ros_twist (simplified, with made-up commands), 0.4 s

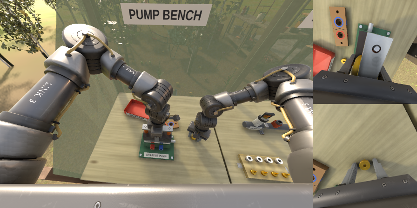R 387 -236 14, 0 0 -100, -56 -83 0, 46. L 362 -6 128, 0 0 -100, -100 9 0, 56. Base. Head 0 50. Camera 128 0 649, 64 0 -77, 0 -100 0

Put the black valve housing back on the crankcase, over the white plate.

right_twist: {linear: {x: 0.000, y: 0.000, z: 0.000}, angular: {x: 0.00, y: 0.00, z: 0.00}}
right_gripper: {position: 0.046}
left_twist: {linear: {x: 0.000, y: 0.000, z: -0.037}, angular: {x: 0.00, y: 0.00, z: 0.00}}
left_gripper: {position: 0.046}
cmd_vel: {linear: {x: 0.000, y: 0.000}, angular: {z: 0.000}}
head: {pan: 0.00, tilt: 0.00}
